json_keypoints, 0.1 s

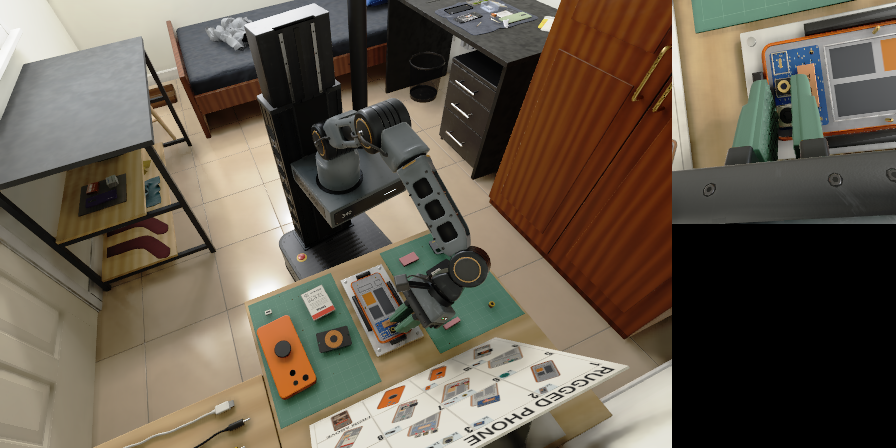R 606 -168 41, -11 -72 -69, -99 15 0, 14. Base. Camera 825 -391 749, -58 27 -77, 51 86 -8
{"arm": {"points": [618.9, -81.8, 123.1, 622.6, -170.8, 40.9, 589.2, -165.6, 40.8]}, "base": [0.0, 0.0, 0.000]}

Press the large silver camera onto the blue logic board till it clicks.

{"arm": {"points": [618.9, -81.7, 123.2, 615.8, -169.7, 41.1, 596.0, -166.7, 41.0]}, "base": [0.2, 0.0, 0.000]}
